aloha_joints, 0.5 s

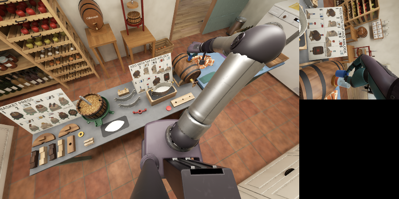R joints 36 37 13 85 -129 -37 46, 654 -186 373, 46 -27 -85, 51 86 0, 1, tips 15 34 125, 16 57 126, 7 44 66, -10 41 59, -21 40 54. Torso joints 807. Base. Camera 5 151 912, 45 -1 -89, -2 -100 0
[0.628, 0.654, 0.220, 1.483, -2.255, -0.653, 0.799, 0.01, 0.015, 0.034, 0.125, 0.016, 0.057, 0.126, 0.007, 0.044, 0.066, -0.010, 0.041, 0.059, -0.021, 0.040, 0.054, 0.807, 0.000, 0.000, 0.000]

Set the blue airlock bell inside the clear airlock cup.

[0.502, 0.794, 0.086, 1.132, -2.375, -0.698, 1.120, 0.00, 0.016, 0.041, 0.123, 0.017, 0.050, 0.124, 0.006, 0.044, 0.066, -0.010, 0.041, 0.059, -0.021, 0.040, 0.053, 0.806, 0.000, 0.000, 0.000]
